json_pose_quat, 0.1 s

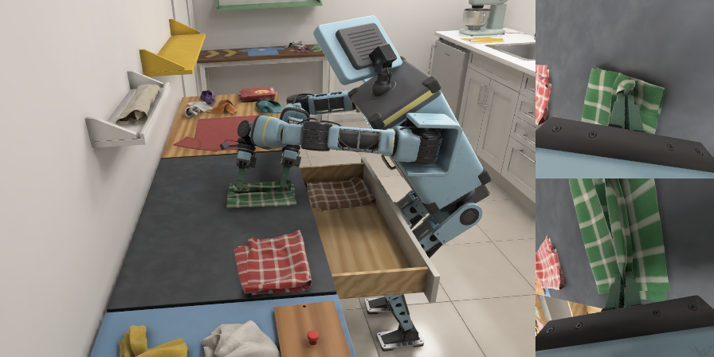R 511 68 832, 28 49 -83, 1 -86 -51, 5. L 673 59 834, 25 51 -82, 0 -85 -53, 3. Base. Camera 626 1480 1600, -4 -88 -46, -100 6 -4
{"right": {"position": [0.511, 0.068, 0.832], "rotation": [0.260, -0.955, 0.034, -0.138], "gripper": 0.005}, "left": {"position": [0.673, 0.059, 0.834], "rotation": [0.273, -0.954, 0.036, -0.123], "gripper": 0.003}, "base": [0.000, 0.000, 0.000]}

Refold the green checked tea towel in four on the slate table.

{"right": {"position": [0.510, 0.068, 0.829], "rotation": [0.271, -0.952, 0.034, -0.138], "gripper": 0.000}, "left": {"position": [0.674, 0.059, 0.830], "rotation": [0.283, -0.951, 0.035, -0.123], "gripper": 0.000}}
